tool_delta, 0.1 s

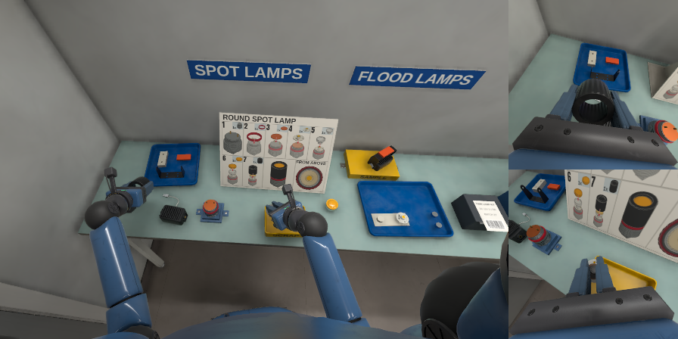R 62 775 379, -39 71 59, 84 1 55, 15. L -384 730 435, -1 64 77, 100 0 1, 58. Base. Camera 887, 0 82 57, 100 0 0

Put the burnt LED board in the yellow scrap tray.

R460534497490500509497 L500500500500500500490 B500500500
